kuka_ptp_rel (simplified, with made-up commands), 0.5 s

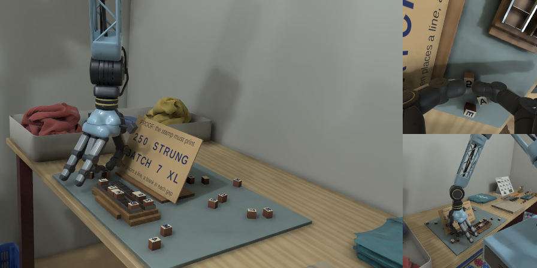R joints 9 42 33 130 -58 23 -140, 516 198 36, 0 0 -100, -84 -54 0, 7, tips 0 -18 158, 30 117 164, 0 13 160, -30 114 166. Torso joints 516. Base. Camera 288 -922 443, 40 88 -25, 92 -39 8

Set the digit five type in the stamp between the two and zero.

PTP_REL {A1 8.65, A2 -7.43, A3 2.00, A4 1.14, A5 15.09, A6 2.45, A7 9.20}
GRIP(0.0)
